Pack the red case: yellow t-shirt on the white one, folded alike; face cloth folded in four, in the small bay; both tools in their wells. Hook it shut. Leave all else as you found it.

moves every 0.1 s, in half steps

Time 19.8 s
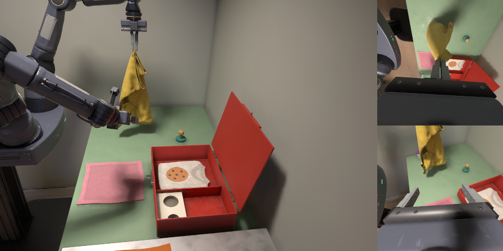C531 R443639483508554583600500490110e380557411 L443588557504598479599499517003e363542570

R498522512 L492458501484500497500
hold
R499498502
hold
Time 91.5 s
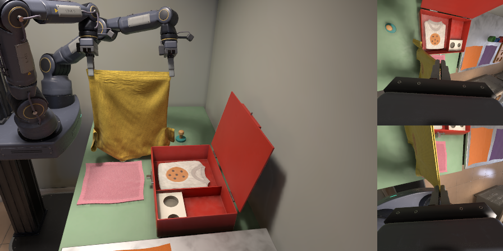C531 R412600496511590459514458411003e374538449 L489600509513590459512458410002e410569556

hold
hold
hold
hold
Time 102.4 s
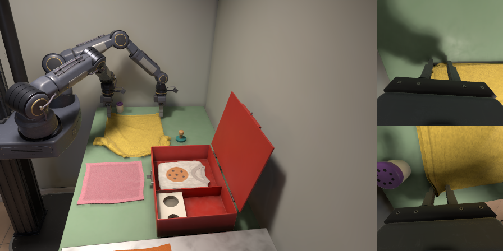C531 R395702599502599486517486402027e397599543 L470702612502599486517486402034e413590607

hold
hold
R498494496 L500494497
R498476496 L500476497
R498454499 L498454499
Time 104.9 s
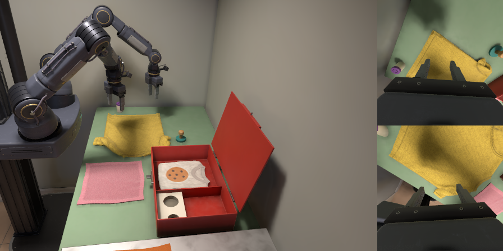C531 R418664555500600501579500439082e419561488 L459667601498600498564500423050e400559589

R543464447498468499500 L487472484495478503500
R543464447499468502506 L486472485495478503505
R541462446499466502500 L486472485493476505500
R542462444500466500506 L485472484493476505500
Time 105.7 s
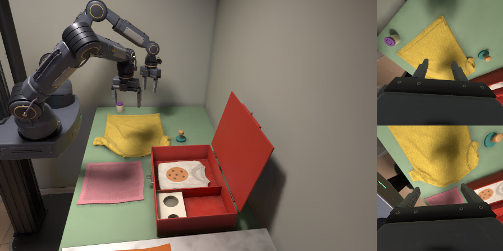C531 R437648533500600500599500484105e418558461 L454656595494599489587499450058e393553587

R541464449500468500500 L486472485495476503500
R539464449500468500500 L488474487495478503500
R522478469498480499500 L492484491497488503500
hold
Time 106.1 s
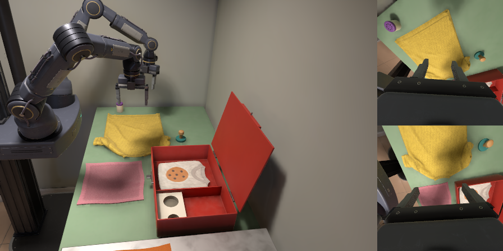C531 R446640521500600500600500508110e416557453 L452650592494599484594500465058e390551586

hold
R499500502500500500500
hold
hold
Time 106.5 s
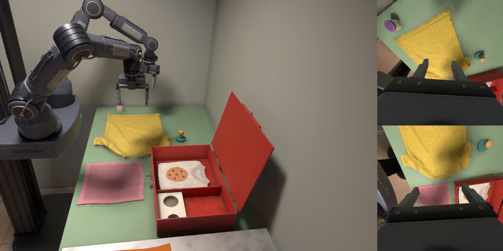C531 R446640522500600500600500509110e416557453 L452650592494599484594500465058e390551586

R522528514500498500490e534530516 L507528514503490500500
R548558530500498503481 L514556527506480502497
R560574538499498504500 L520570535507476504500
R560570538500496503470 L518568534509476502500
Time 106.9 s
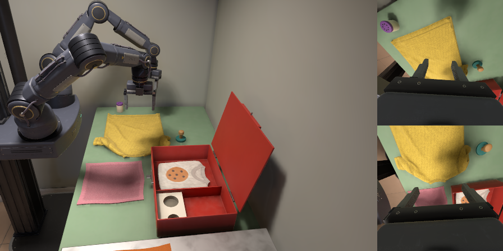C531 R455650527498600499599502510106e425566459 L455660597494599486597503476058e397556586

R557566535502496501500 L515566531510478501500
R557568535500496500478 L517566533510478501500
R557568535499496502500 L518566531509478502500
R558568537500496503491 L518566534507476501496
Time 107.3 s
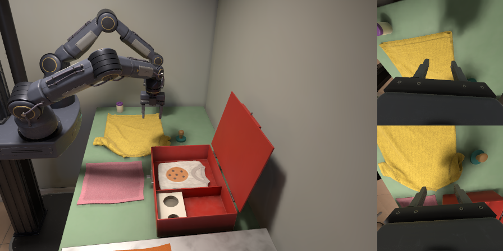C531 R467665535496600499599504513070e435580470 L459675604494599492600506493055e406566586

R557568535500496503500 L518566531507476501500
R557566535500496500490 L517564530509478502500
R558568537500496500500 L517566530509478502500
R554562533502496501500 L517560530507480501500
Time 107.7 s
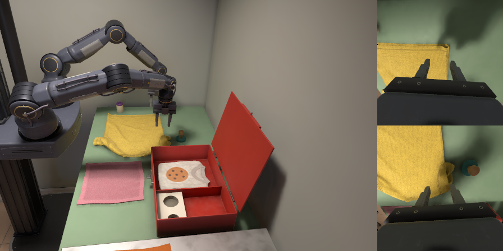C531 R480680543494600499599506516051e440596483 L463689611493600497599507511051e414578587

R533540520 L510538519506488500500
L500510506503496500500
L497496497
hold
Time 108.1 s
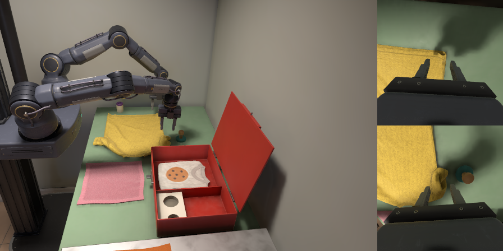C531 R484686545493600499598507517051e440603488 L464694614493600499598507517051e417583587

hold
hold
R501504508500500497494 L497502497
R503512518500500497488 L497508497
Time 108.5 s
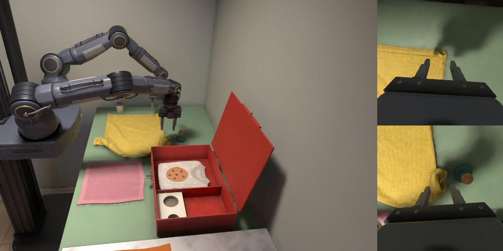C531 R485687547494600499598506517051e440603489 L464695614493600499598507517051e417583587

R503516524501500496500 L497512497
R503516521501500496500 L497510497
R502524513 L497510497
R499534504 L497514497
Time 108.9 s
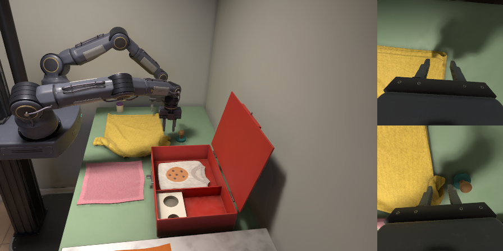C531 R486692551496600499599504517039e440607494 L464698614493600499598507517051e418585587

R498538499e502534504 L498516499
R497540497 L498516499
R498540499 L498516499
R498536499 L498514499
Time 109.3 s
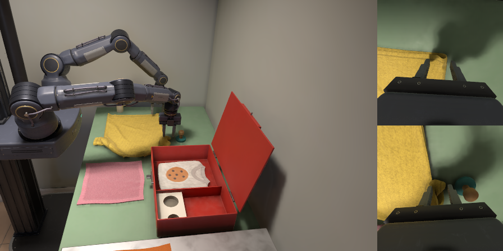C531 R486701551496600499598504517039e440614495 L464702613493600499598507517051e419587588

R497524497 L497510500
R498512499 L497508500
R498508499 L498506499
R497506497 L498504499
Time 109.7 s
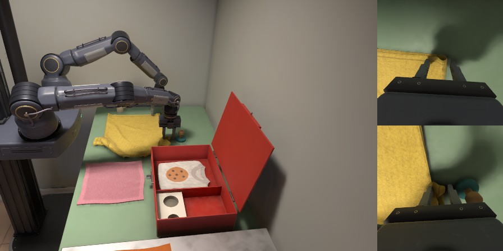C531 R486704551496600499598504517038e440616496 L464704614493600499598507517051e419589588

R497504497
hold
hold
L498500499
R498504499 L498502499
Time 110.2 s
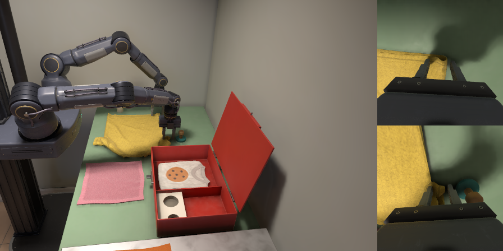C531 R486704551496600499598504517039e440617496 L464704614493600499598507517051e419589588

R498506499 L498502499
R497506497
L498500499
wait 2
R496506499501500498496 L497500497500500500493
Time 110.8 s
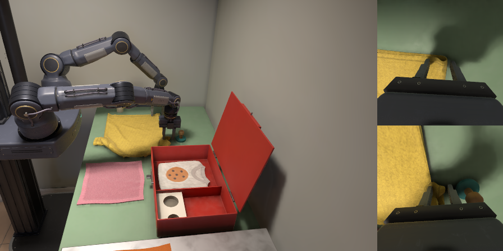C531 R486704551496600499598504517038e440617496 L464705614493600499598507517051e420590588

R494506498501500498491 L494500498500500500488
R493506496 L490500497
R491506498500500500488 L490498497500500500490
R493506496 L491498498
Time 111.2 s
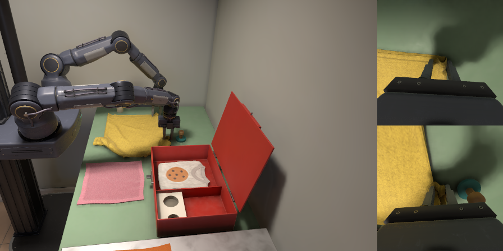C531 R485704551496600499599504517026e440616495 L463705613493600499598507517034e419589588

R494506498500500500495 L494498498500500500494
R493506496 L491498498
R493506496501500498496 L491498498500500500495
R493506496 L494498498
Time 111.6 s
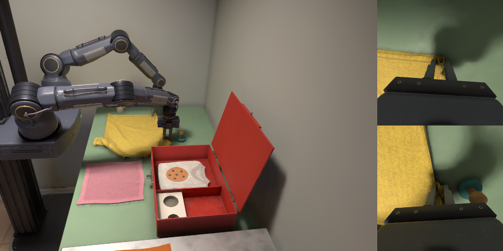C531 R484704550496600500599504517018e440615494 L461705613493600499598507517022e419588588

R493506496500500500496 L494498498500500500494
R491506498 L493498499
R491506498500500500496 L493498499500500500495
L491498498
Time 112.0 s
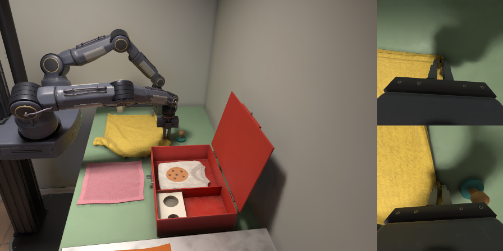C531 R483704550496600499599504517010e440614494 L460705613493600498598507517012e419587588

R493506496500500500497 L493498496500500500496
R490504497 L493498496
R493506496500500500503 L491500498
hold
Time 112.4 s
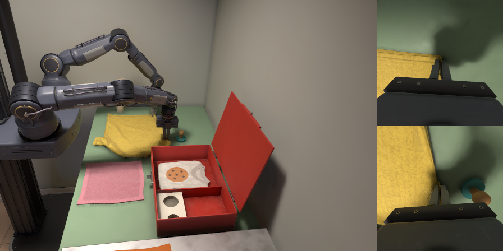C531 R483704550497600499599503516005e440614493 L459705613493600498598507517005e418586588

R494504498
R494506498500498500495 L498498499500500500495
hold
R494504498500500500500
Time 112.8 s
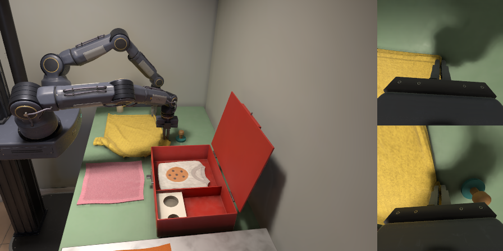C531 R482704550497600499598503517006e440613493 L459705613493600498598507517003e418586588

hold
hold
hold
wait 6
R497492497 L503488500503500497500
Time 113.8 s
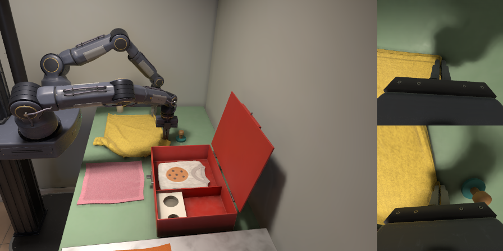C531 R482704550497600499599503517003e440613493 L459704613493600498598507517003e418586588

R500478497501500498500 L506478500502500494500
R501468496501500496500 L506472500501500493500
R501464496 L506472500501500493500
R500466497500500497500 L506472500501500493500
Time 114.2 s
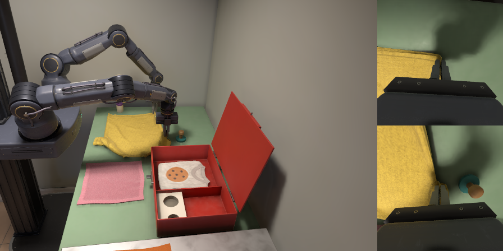C531 R483697549499600500599501517003e441609491 L461699613498600499599502517003e416582588

R501468498 L506474500
R500478497501500498500 L503484500501500496500
hold
hold
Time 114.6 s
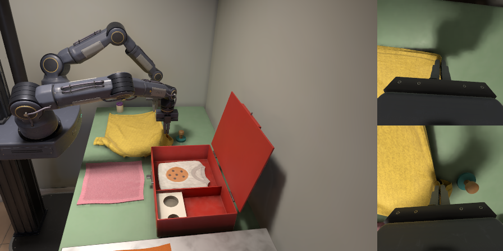C531 R483694549500600500599500517003e440605490 L461696613500600500599500517003e415579588

hold
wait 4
R480490496501500496500e503488484 L487496497
R460480495501500493500 L477494493
R453474494501500493500 L472492492
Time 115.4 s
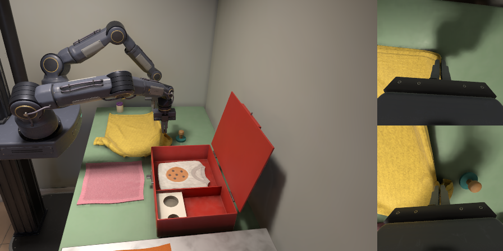C531 R479692549503600500599497517003e440601487 L459696612500600500599500517003e414577588

R454476492501500493500 L474494494
R457478492503500484500 L475496495502500488500
R457480492504500474500 L477498496504500477500
R457480492503500471500 L475496495505500473500
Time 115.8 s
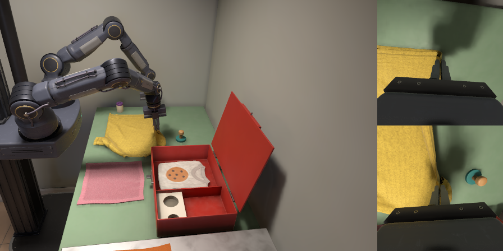C531 R470688547515599502597485516003e437589483 L454695612509600501598491517003e410572589

R460484492506500471500 L478498495505500473500
R461496490505500470500 L483502496505500470500
R460508492505500470500e470460535 L484504497506500468500
R458512493506500468500e472472545 L486504498506500468500
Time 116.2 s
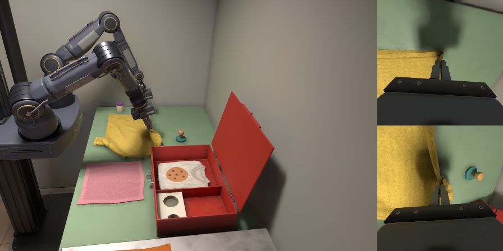C531 R461687546536593506592463516003e431577488 L450696611530595505594470516003e403568599

R458514491506500468500e475482547 L488506498506500468500
R462518492503500471500e487504546 L491506498505500470500
R467526493504502474500e498524543 L491506498505500470500
R470528495505502475500e503534542 L494506498503500471500
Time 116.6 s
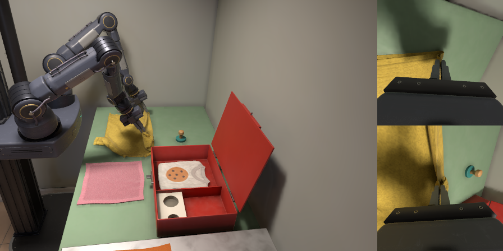C531 R454690545553584508583446515003e427576497 L448697611548587508586452515003e396572615

R468530494507500477500 L493508496503500471500e478550566
R468530494504500483500 L491508498505500475500e484550552
R471532494503500487500 L491508498504500480500
R503494503500500500500 L499498504500500500500
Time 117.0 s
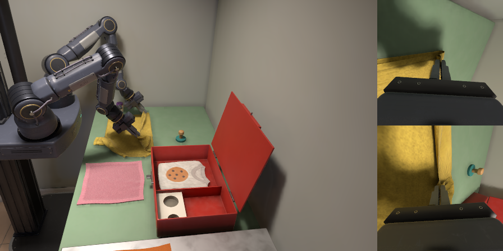C531 R447698543566575511574433513003e428585506 L447699610561579510578438513003e393579624

hold
hold
L497500500
hold
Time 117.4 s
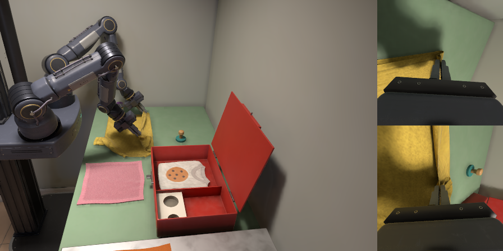C531 R449696544564576511575435513003e428583504 L447699610561579510577438513003e393579624

L497500500
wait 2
Le506498492
Le517492477
Le526488467
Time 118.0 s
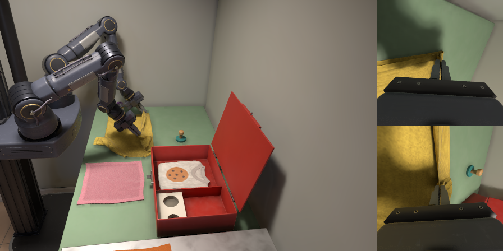C531 R448696544564576511575435513003e428583504 L447699611561579510577438513003e394578622

Le528488461
Le523492467
hold
hold
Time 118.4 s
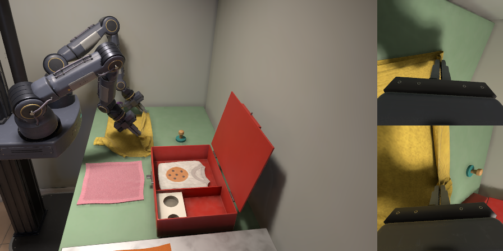C531 R448696544564576511575435513003e428583504 L447699610561579510577438513003e398576616

hold
hold
R494506498 L497500497
R487512497 L494502498
R487514497 L494504498
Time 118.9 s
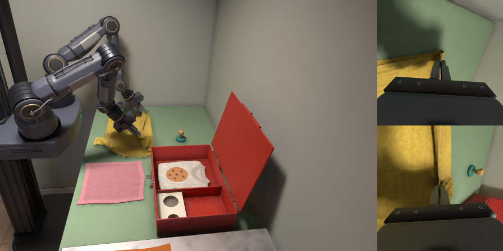C531 R447697544564576511575435513003e428584504 L447699610561579510577438513003e399577616

R487514497 L496504499
R491508498
hold
hold
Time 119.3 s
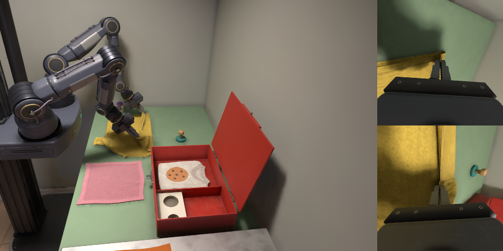C531 R446699544564576511575435513003e429586506 L446700610561579510577438513003e399577617

hold
hold
hold
L498498496
hold
L500498497
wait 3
R500498497500500500510 L498498499501500498510
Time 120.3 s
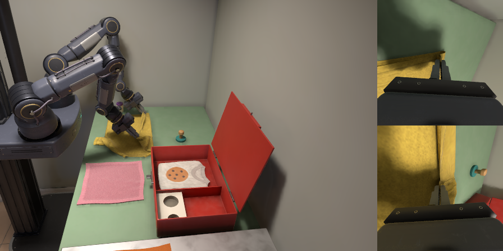C531 R446699544564576511575435513003e429586506 L446700610561579510577438513003e399577617

R500498497500500500506 L498498499501500498506
hold
hold
hold
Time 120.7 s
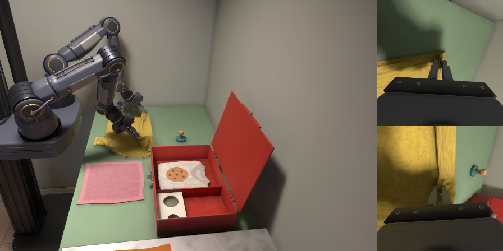C531 R446699544564576511575435513008e429585505 L446700610561578510577438513010e399577617

hold
R498500499500500500509 L498498499500500500509
hold
hold
R497498497
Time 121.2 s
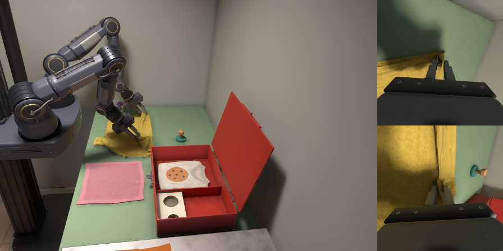C531 R446699544564576511575435513017e429586506 L446700610561578510577438513017e399577617

hold
hold
R498498499500500500509 L498498496500500500508
hold
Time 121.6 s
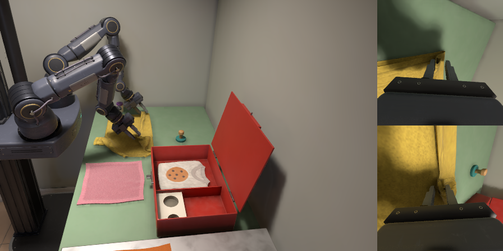C531 R446699544564576511575436513026e429586506 L446700610561578510577438513025e399577617

hold
L498498499
R494498498500500500504 L496496499500500500505
R488494495 L487492497
R483490496500500500505 L481490494500500500505
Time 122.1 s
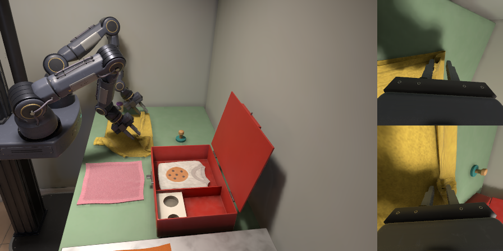C531 R445699544563577510575436513030e428585506 L446700610561578510577438513030e398577617

R481490494 L480490496
R480484493501500498505 L480484493500500500505
R478468492 L476474488
R474458488500500500504 L476466485500500500503
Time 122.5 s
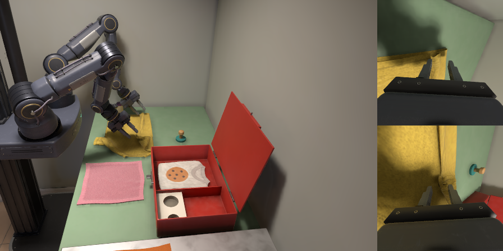C531 R441696543564576511575435513040e427582506 L441697609561578510577438513040e396573617

R475456486 L476464482
R481466489 L480472486
R490482494 L490486494
L497496497
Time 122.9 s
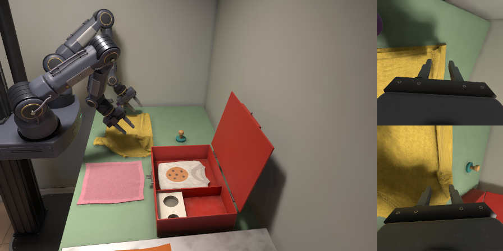C531 R437688541564576511575435513044e424575503 L437691606561578510577438513043e392568615

hold
hold
B498496500
B494485500
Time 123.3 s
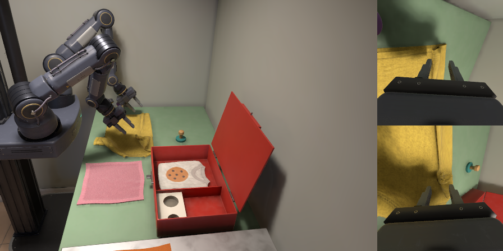C531 R437688540564576510575436513044e424575503 L437691606561579510577438513043e392568615

B488471500
B484462500
B484462500
B488472500
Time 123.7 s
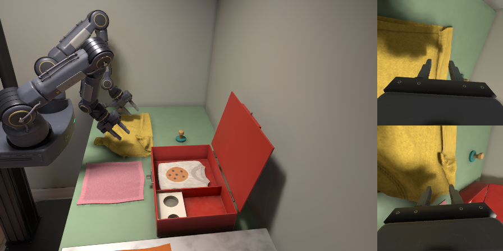C531 R433688524564576511575435513044e420575488 L433690590561578510577438513043e389568599

B495487500
L500502506500500500500
L500502506
hold
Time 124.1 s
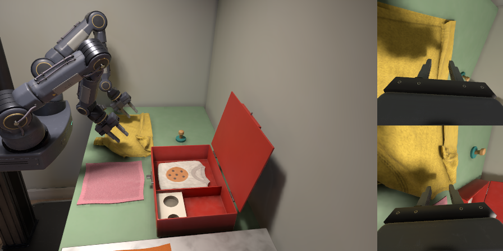C531 R433688522564576511575436513044e420576484 L433691588561579510578438513043e388568596

hold
hold
hold
hold
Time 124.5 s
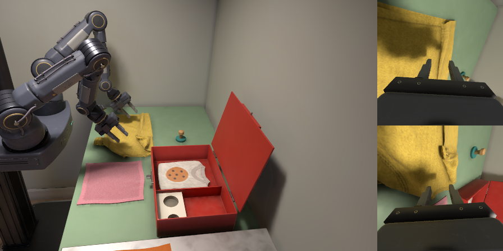C531 R432688522564576511575435513044e420576484 L433691587561578510577438513043e388568596

R509486502498500512509 L502480501498500512503
R517470504495500525517 L506460502497500521500
R522462505497500529500 L507448501496500526500
R522464508497500529526 L506450500495500527503
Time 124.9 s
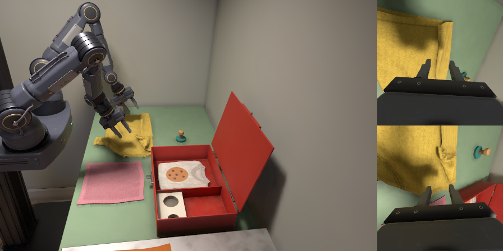C531 R436682523550586508585449515051e419568476 L434683588548587508586451514049e384558589

R522464511497500529500 L507450501495500527500
R521464510497500529522 L507452501495498527500
R519462508494500529500 L508450499496498526500
R519462508494500529515 L504448501496500526500
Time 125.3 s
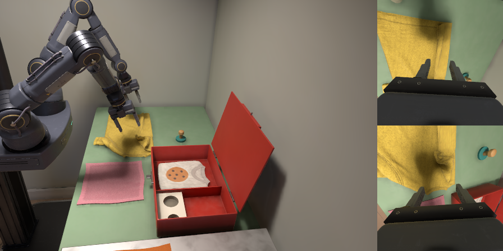C531 R441674526530595505594469516087e419565466 L436672588530595505594469516049e381549573

R519458508495500530500 L487444502495500530500
R519454508496500533516 L471438504494500535500
R521448510494498535500 L465430504494500535500
R519452508494498535500 L465434504496500533500
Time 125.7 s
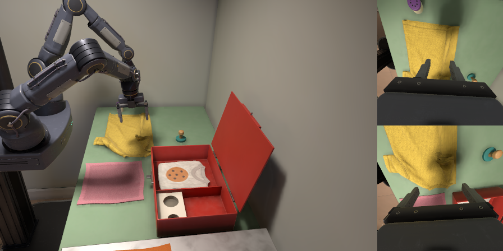C531 R446664528506600501598494517110e423569460 L431658589507600501598493517049e377545566

R510470503497500521500 L476460503497500521500
R503490500 L489486501
hold
hold
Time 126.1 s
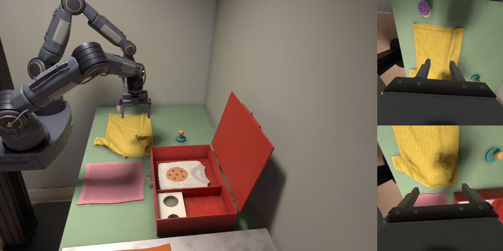C531 R447661528500600500599500517110e425572459 L429655590500600500599500517049e376544565

hold
hold
L498500499
L498502499
hold
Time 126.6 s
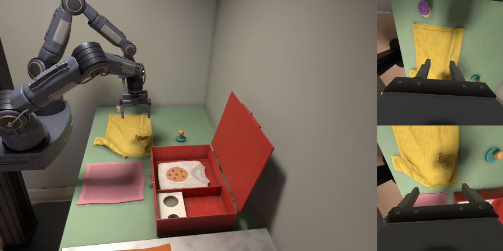C531 R447661528500600500599500517110e425572459 L429655590500600500599500517049e376544565

hold
hold
R510526513500500500482
R522554527500500500464
R527568531
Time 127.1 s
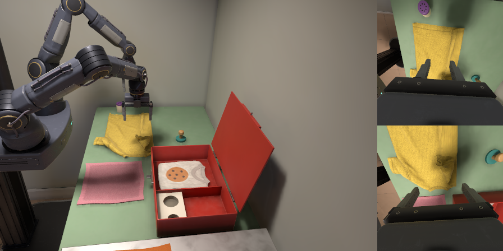C531 R449665530500600500599500517110e427576463 L429655590500600500599500517049e376544565

R527566531500500500460
R528566532501500498460e522564539
R528562532501500498460
R527564531
